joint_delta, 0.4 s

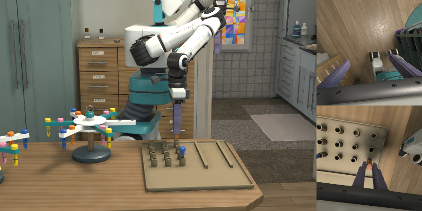R joints 117 -12 108 136 79 64 47, 222 -445 75, 0 0 -100, -28 96 0, 19. L joints 139 48 -101 117 130 -98 69, 320 190 292, 0 0 -100, 0 -100 0, 128. Torso joints 356. Base. Camera 495 -2139 620, -19 95 -25, 98 20 0

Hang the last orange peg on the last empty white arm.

R561478389486361562535481 B500500500
